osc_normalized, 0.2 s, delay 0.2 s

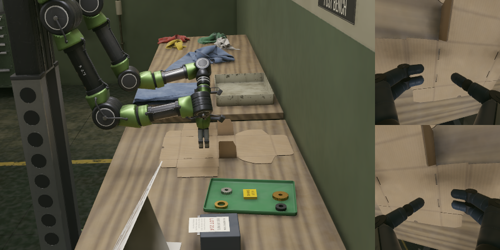R 554 -109 83, 1 24 -97, -1 -97 -24, 46, tips 0 -32 130, 12 31 131, -12 32 131. L 557 174 83, 0 -24 -97, -1 -97 24, 46, tips 0 32 130, 12 -31 131, -12 -31 130. Base. Camera 572 -1882 819, -4 94 -35, 100 3 -5

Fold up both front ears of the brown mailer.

[-0.276, -0.082, -0.082, -0.075, -0.005, -0.001, 0.25, 0.000, 0.000, 0.000, 0.000, 0.000, 0.000, 0.000, 0.000, 0.000, -0.271, 0.084, -0.084, 0.071, 0.003, 0.001, 0.25, 0.000, 0.000, 0.000, 0.000, 0.000, 0.000, 0.000, 0.000, 0.000, 0.000, 0.000, 0.000]
